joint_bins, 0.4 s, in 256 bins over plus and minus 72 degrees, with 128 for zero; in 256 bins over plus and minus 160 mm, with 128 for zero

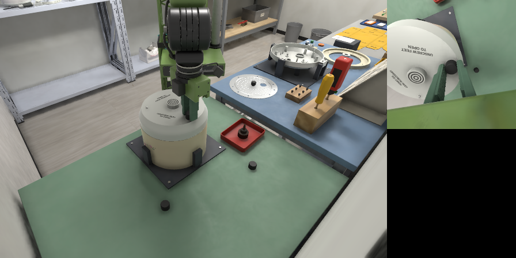R joints 0 32 102 0 46 -124, 826 4 178, 0 0 -100, 82 57 0, 24. Torso joints 568. Base. Camera 1347 -14 585, -75 4 -66, 5 100 0

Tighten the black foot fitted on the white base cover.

128 128 128 128 128 191 36 128 128 128 128
